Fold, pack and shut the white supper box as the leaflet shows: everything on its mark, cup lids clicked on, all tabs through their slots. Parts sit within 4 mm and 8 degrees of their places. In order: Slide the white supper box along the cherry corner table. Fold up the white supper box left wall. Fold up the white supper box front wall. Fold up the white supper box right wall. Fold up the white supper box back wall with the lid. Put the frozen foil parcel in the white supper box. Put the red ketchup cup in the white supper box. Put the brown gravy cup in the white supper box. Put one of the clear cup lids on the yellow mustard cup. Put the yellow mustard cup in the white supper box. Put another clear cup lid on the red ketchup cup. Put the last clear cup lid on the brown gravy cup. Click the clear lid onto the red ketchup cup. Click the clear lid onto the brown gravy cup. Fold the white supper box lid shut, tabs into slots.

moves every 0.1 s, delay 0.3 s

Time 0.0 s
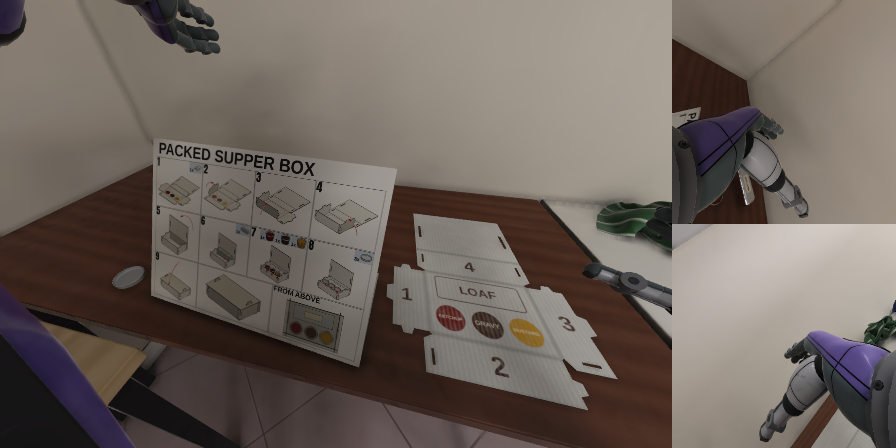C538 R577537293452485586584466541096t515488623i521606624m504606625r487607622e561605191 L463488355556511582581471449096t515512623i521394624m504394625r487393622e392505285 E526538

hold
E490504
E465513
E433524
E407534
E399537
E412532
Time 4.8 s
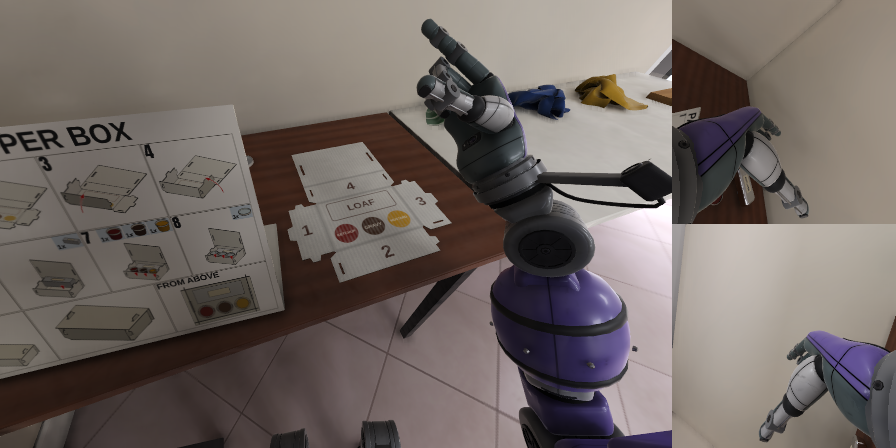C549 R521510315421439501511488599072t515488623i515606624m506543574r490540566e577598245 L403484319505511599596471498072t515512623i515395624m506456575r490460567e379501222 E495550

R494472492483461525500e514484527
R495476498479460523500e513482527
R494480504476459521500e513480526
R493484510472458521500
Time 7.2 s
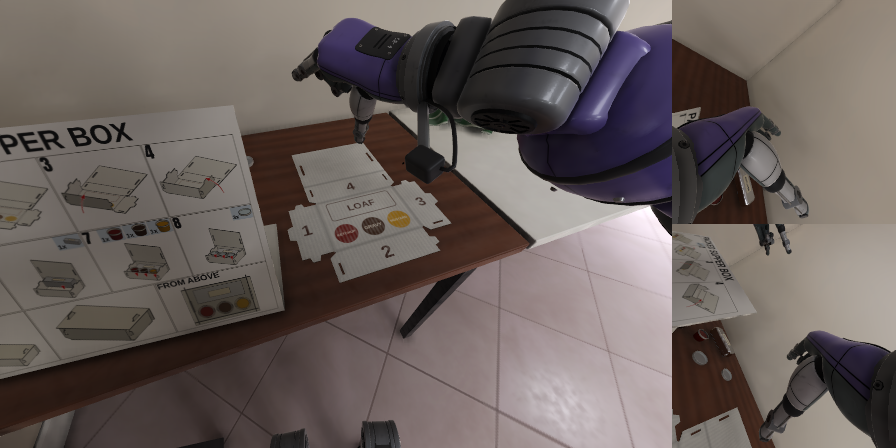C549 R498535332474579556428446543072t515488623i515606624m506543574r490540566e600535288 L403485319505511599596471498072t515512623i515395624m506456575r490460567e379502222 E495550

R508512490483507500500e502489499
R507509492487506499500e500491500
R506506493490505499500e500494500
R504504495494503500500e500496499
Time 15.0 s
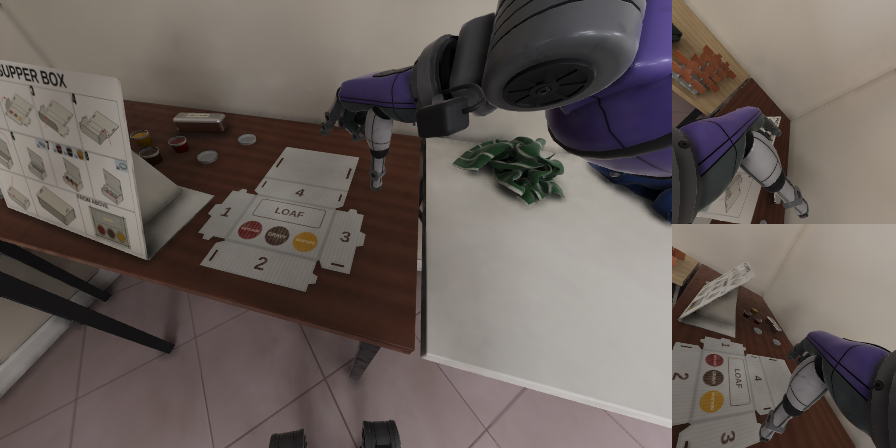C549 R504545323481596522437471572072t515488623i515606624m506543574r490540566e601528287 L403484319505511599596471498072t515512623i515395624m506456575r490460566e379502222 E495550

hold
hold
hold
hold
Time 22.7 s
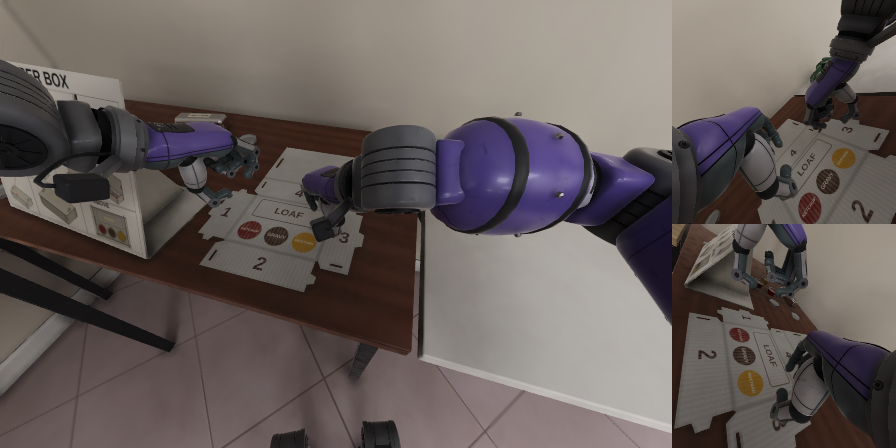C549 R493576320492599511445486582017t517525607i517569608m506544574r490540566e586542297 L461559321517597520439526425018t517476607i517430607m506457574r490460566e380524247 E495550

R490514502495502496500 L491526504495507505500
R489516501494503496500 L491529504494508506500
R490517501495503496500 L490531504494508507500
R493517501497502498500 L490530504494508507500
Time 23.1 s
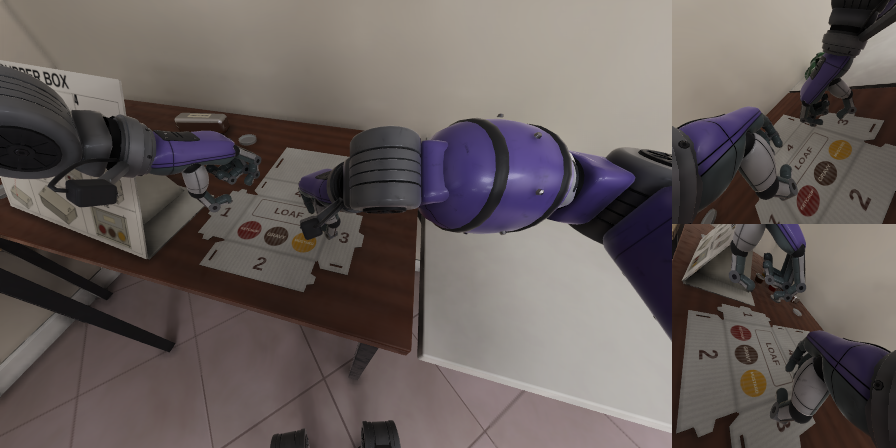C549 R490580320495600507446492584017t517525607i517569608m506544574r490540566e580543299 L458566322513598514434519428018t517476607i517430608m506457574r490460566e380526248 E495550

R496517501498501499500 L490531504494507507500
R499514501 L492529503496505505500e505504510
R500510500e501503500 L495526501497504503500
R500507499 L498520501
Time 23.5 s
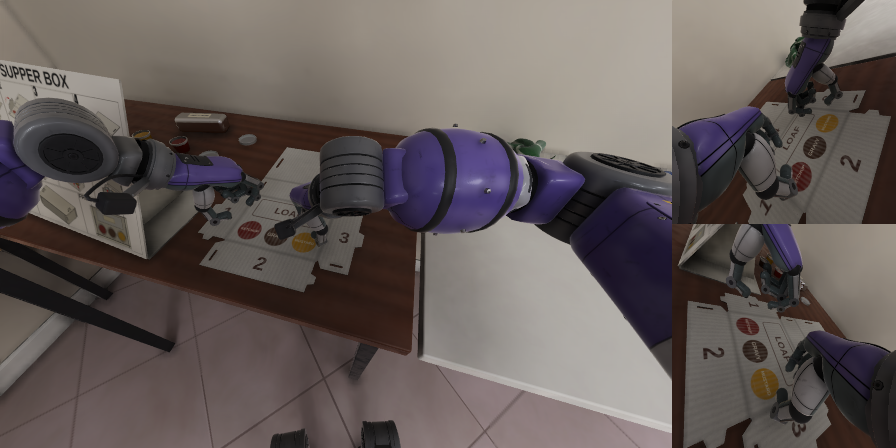C549 R487587320500600500449500586017t517525607i517569608m506544574r490540566e575547300 L453579324504600504424506436018t517476607i517430608m506457574r490460566e383529253 E495550

R500505500 L500515501
R500505500 L500511500
R500505500 L500508500
R500505500 L500507500
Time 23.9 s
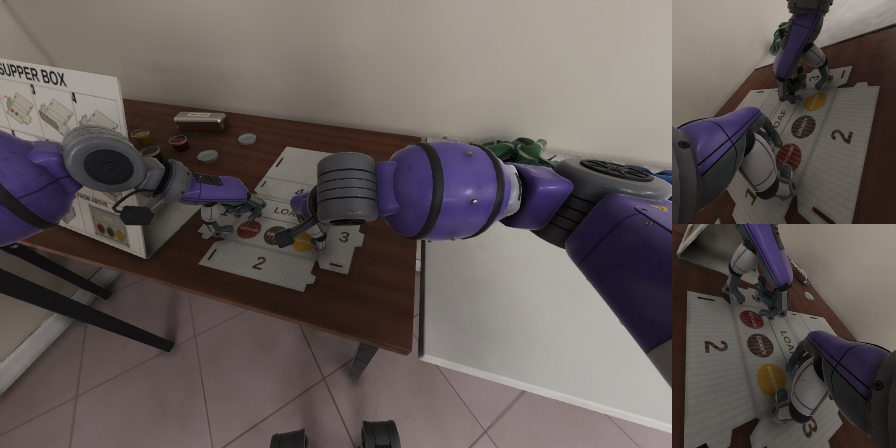C549 R486591320500600500449500586017t517525607i517569608m506544574r490540566e575548300 L452589324500600500421500439018t517476607i517430608m506457574r490460566e384531255 E495550

R500504500 L500506500
R500503500
L500501500
Lt501500499
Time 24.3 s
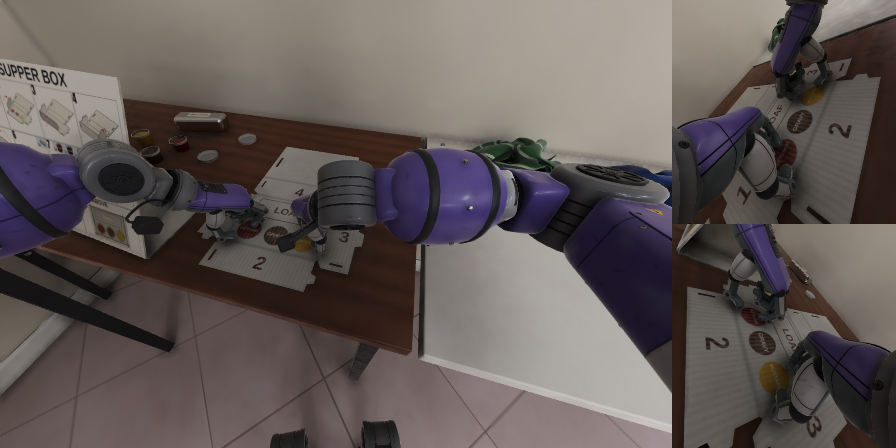C549 R486593320500600500449500586017t517525607i517569608m506544574r490540566e575549300 L451593324500600500421500439018t517476607i517430608m506457574r490460566e384532255 E495550

Ri500501501
hold
R500502500 L500502500
R501503500 L500503499
R503503500500499500500 L502503498500499501500
R505503500500497499500 L504502497500497501500
R509503501500496499500i499501501 L508502495500496500500t499500501i499499502
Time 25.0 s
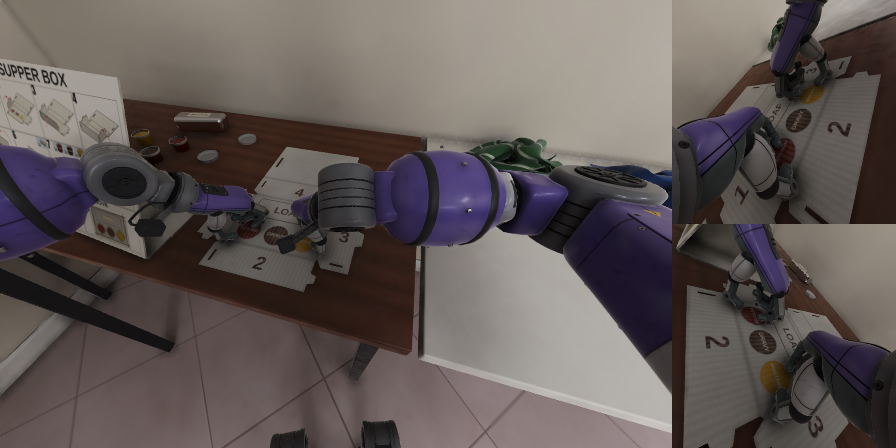C549 R486593320500600500449500586017t517524606i517569607m506544574r490540566e575549299 L452593324500600501421501439017t517476606i517431607m506457574r490460566e384532255 E495550

R514503501499495500500t500499500 L512502493500494500500
R517503501499493500500 L516502491499493500500t500500501
R519503501500491500500i499501502 L518503490499492500500
R520503502500491500500 L519503489500491500500i499498502
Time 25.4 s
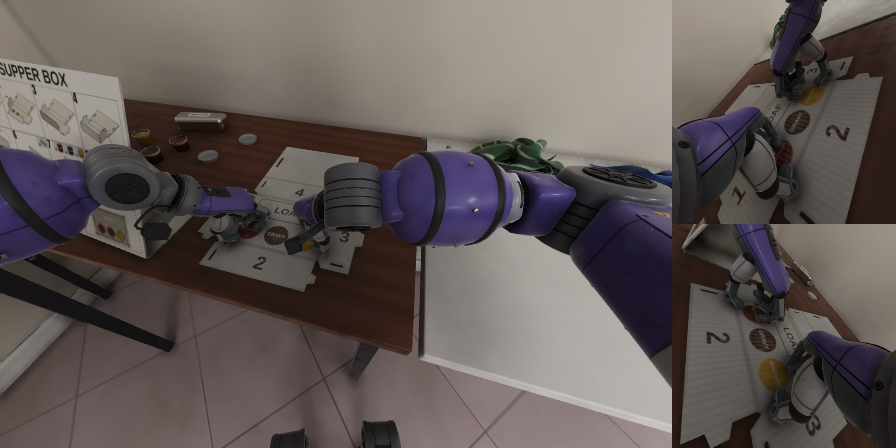C549 R489593320500600501445500584017t517525606i517569607m506544574r490540566e580548298 L454593323500600501424501435017t516476606i517431607m506457574r490460566e384532256 E495550

R521503502499490499500 L521503488500490500500
R521503502499490499500e523490488 L522503488499490500500e507503512
R521503502499490500500i499502502 L522503489499490500500
R520503502499491500500 L521503489500491500500i499498502
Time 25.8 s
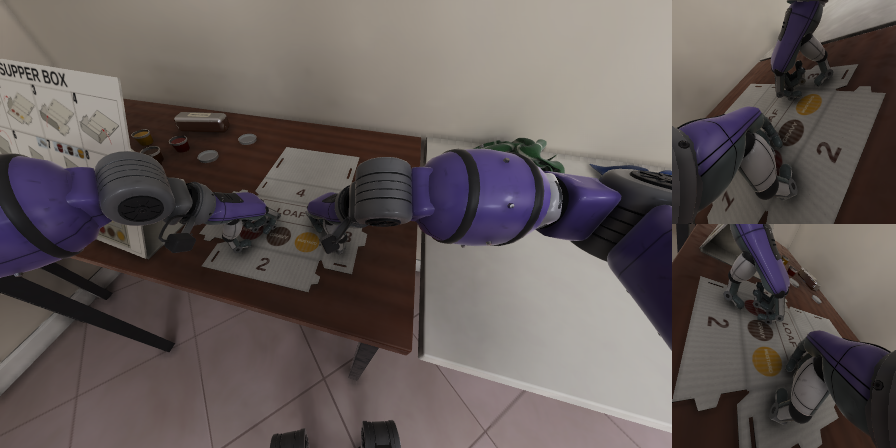C549 R496593321500600501435499576017t517524606i517569607m506544574r490540566e589546293 L461593319500600501433501426017t516475606i517431607m506457574r490460566e385534258 E495550

R518503502500492499500 L519503490500492500500
R515503502500493499500 L516503492499493501500t501501500
R512503501499495499500 L513503494499495501500
R508504501499497499500 L509504496499497500500
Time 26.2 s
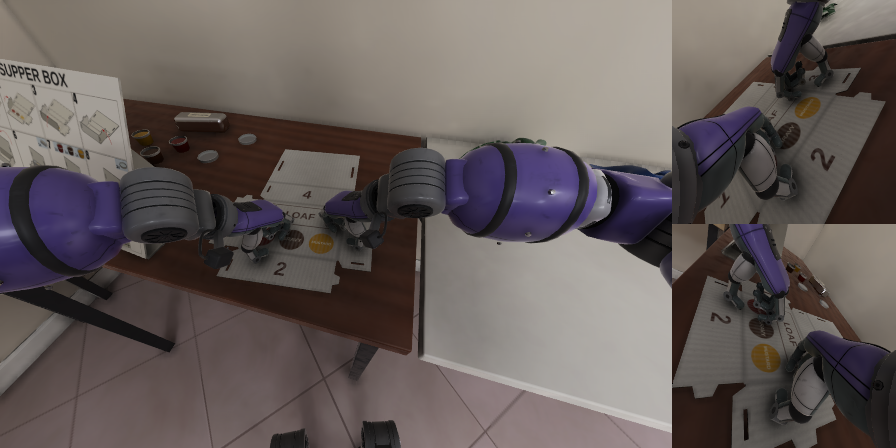C549 R504593322500600501425499566018t517524606i517570607m506544574r490540566e598543289 L470593314500600501444501417017t517475607i517431608m506457574r490460566e389536263 E495550

R505504500499498499500 L506504497500498500500
Lt499499500
Ri500500501 L502503498
hold
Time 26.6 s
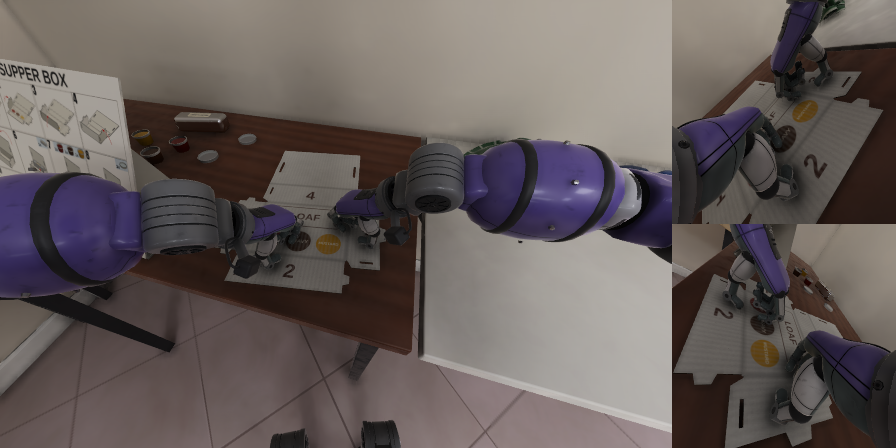C549 R508593322500600501420499560018t517524606i517570608m506544574r490540566e600542287 L475593313500600501451501413018t517476606i517431608m506457574r490460566e391537266 E495550

hold
Ri500499501
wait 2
R502496500 L499494499499502500500
R501489500 L497486498499505500500
R493483497500499500500i500499500 L492487496500511499500i500500499
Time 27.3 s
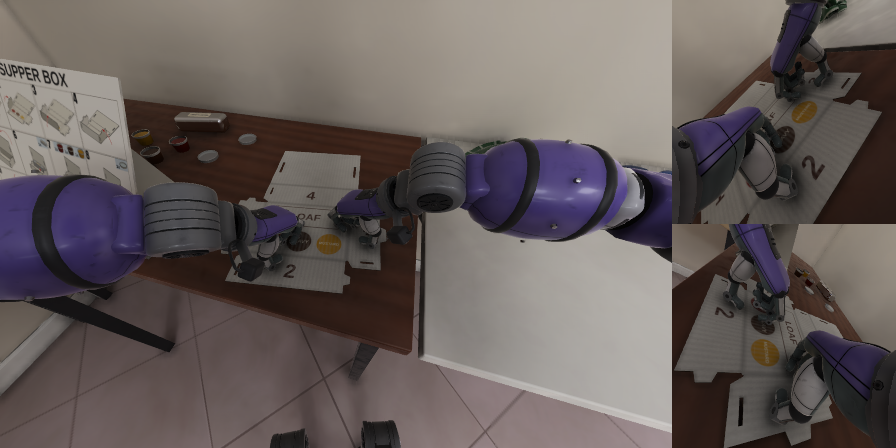C549 R508593322500600501420500560018t517524606i517571608m506544574r490540566e600541287 L475593312500600502451501413017t517476607i517430608m506457574r490460566e391537266 E495550

R485482493 L487494494501516498500i500501499
R484488492i500500499 L485499494502517497500i500501499e485490477
R487495493 L485500495502517497500i500501499e487491478
R492498497 L485499495501518498500
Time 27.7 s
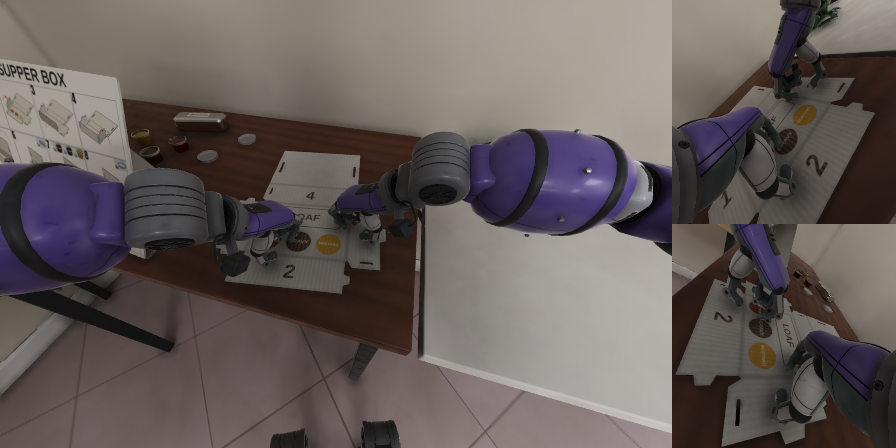C549 R507588321500600500419500559018t517524606i517570608m506544574r490540566e598539288 L472589311501600501441501419018t516475607i517429609m506457574r490460566e387534260 E495550

L485499495501518498500
L485500495501517497500
L485500495501518497500
L485500495502518498500
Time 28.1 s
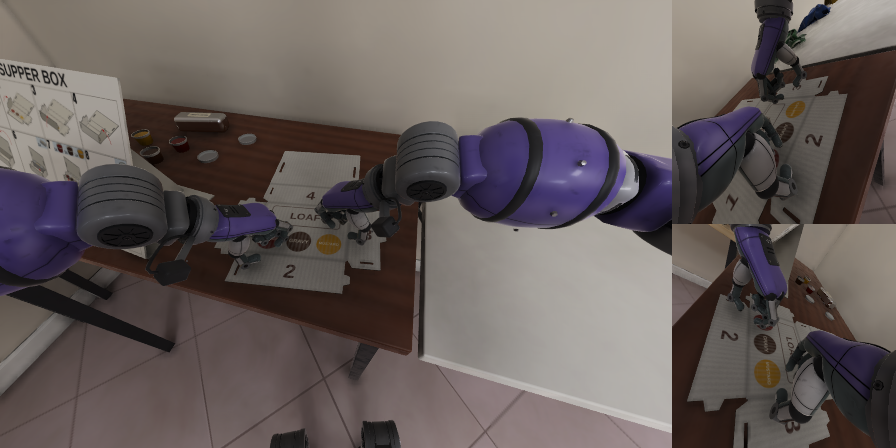C549 R502586319501600500419500559018t517524606i517570608m506544574r490540566e596539291 L466589308505600503422506438017t516475607i517430608m506457574r490460566e382531252 E495550

L485500495502518498500
L485500494501518498500
L485499494501518497500
L487501494501518497500
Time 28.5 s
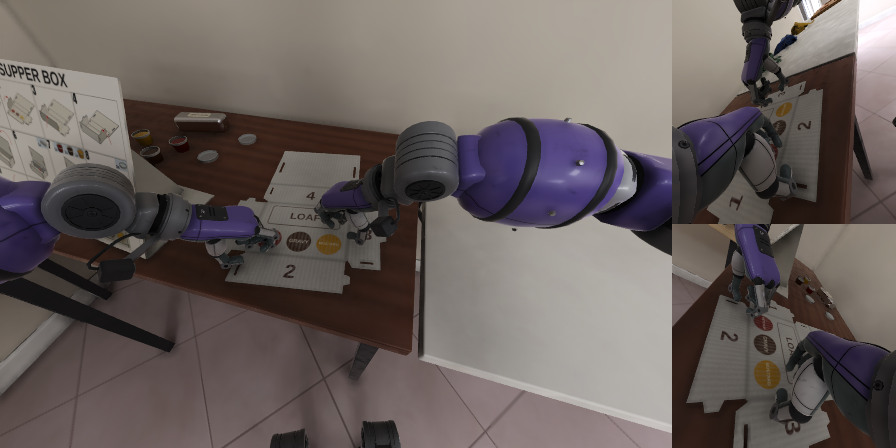C549 R502586319501600500419500559018t517524606i517570608m506544574r490540566e596539291 L460589306510599504409511460017t516475607i517430608m506457574r490460566e380531246 E495550

L488503495501518498500
L492508496501516499500
L496512497501514499500
L501510499500509500500
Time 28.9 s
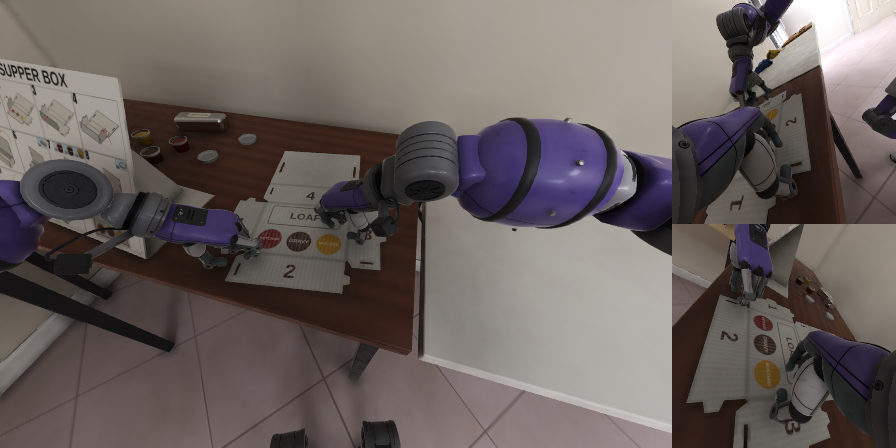C549 R502586319501600500419500559018t517524606i517570608m506544574r490540566e596539291 L454589303515599502402515486017t516475607i517430608m506457574r490460566e379533244 E495550

L503507499
L505503499e501497504
R500500499 L507501499
L509501497500498500500t501500500
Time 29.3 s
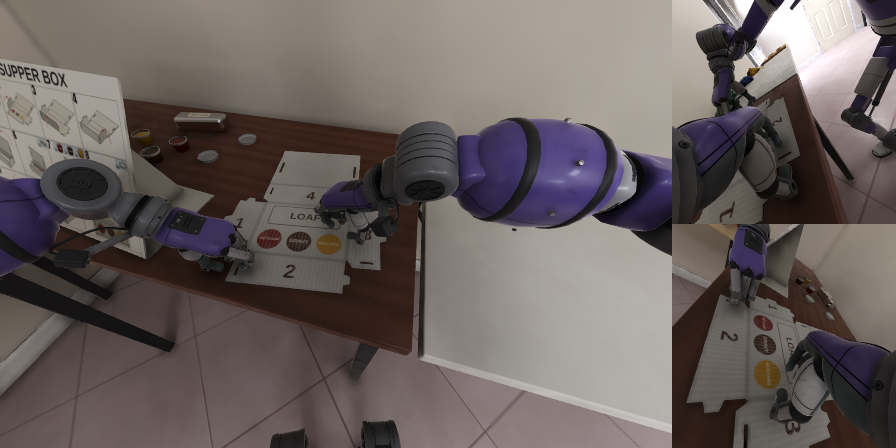C549 R502586319501600500419500559018t517524606i517570608m506544574r490540566e596539291 L453593302516599500401516503017t516475607i517430608m506457574r490460566e380535247 E495550

L510501495500496500500
L512501493500494500500
L514500493500493500500
L516500492500493499500t501501501
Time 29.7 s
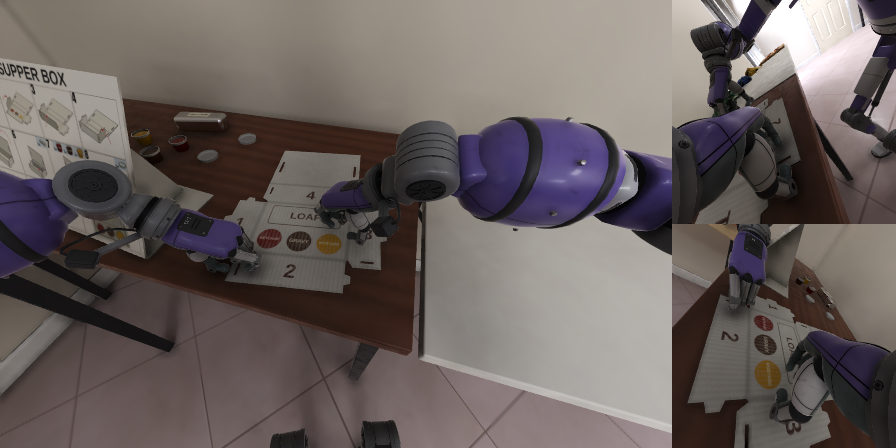C549 R502586319501600500419500559018t517524606i517570608m506544574r490540566e596539291 L456593301516599501401516501017t516475606i517430608m506457574r490460566e380534248 E495550

L516501492500493499500
L516501492500492500500
L516501492500492500500
L515501493500494500500
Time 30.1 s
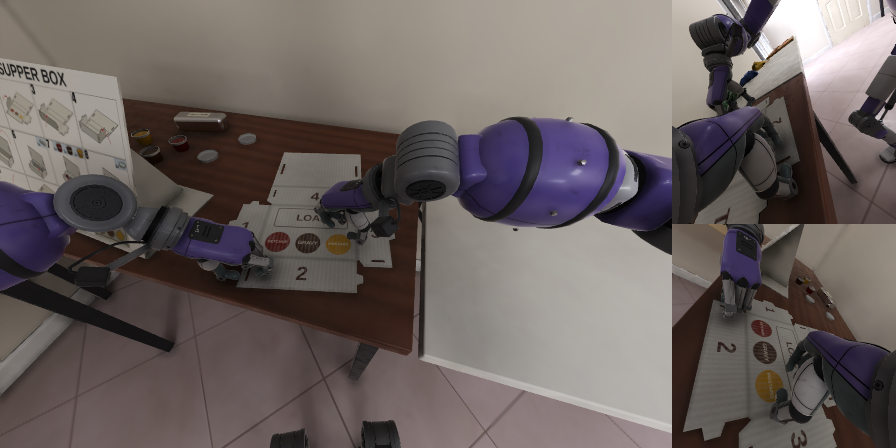C549 R502586319501600500419500559018t517524606i517570608m506544574r490540566e596539291 L462593298516599502402516491017t517476606i517430608m506457574r490460566e380534247 E495550

L513501494500495500500
L510501496500496499500
L506501497500497499500
L500501498
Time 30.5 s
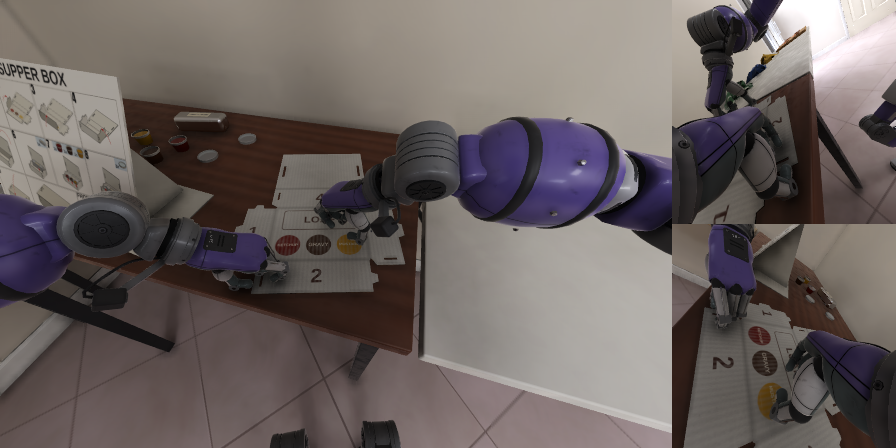C549 R502586319501600500419500559018t517524606i517570608m506544574r490540566e596539291 L469593295515599503403515481018t517476606i517430608m506457574r490460566e381533248 E495550

L495500499
L492497500
L491494500
L494495500
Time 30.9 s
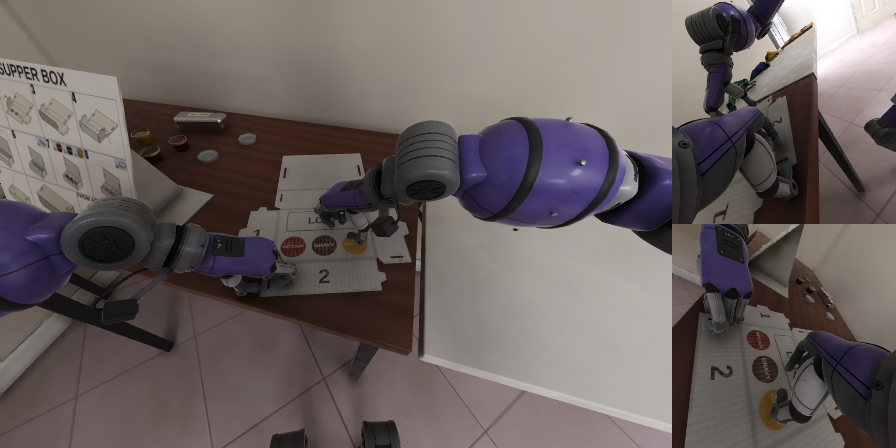C549 R502586319501600500419500559018t517524606i517570608m506544574r490540566e596539291 L470593294515599504404516478017t517476606i517430608m506457574r490460566e380533247 E495550

L498498500
hold
hold
hold
